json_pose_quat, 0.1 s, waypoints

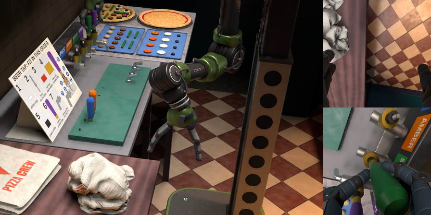R 696 -364 198, 20 12 -97, 84 50 23, 14, tips 0 -16 144, 12 15 146, -12 15 146. L 183 516 167, 10 17 -98, -100 -1 -10, 126, tips 0 75 145, 12 -74 147, -12 -74 147. Base. Camera 107 1697 994, 9 -86 -50, -99 -14 6
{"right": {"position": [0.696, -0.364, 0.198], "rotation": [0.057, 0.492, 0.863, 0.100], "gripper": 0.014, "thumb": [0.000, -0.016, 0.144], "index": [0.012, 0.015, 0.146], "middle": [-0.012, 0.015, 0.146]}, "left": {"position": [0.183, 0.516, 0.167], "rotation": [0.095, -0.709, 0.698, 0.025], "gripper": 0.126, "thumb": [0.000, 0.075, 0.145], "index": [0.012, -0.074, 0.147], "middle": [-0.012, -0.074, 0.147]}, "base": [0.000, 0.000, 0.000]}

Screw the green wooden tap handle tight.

{"right": {"position": [0.696, -0.363, 0.199], "rotation": [0.078, 0.712, 0.694, 0.078], "gripper": 0.000, "thumb": [0.000, 0.011, 0.129], "index": [0.012, -0.008, 0.135], "middle": [-0.012, -0.008, 0.135]}, "left": {"rotation": [0.089, -0.710, 0.698, 0.024]}}
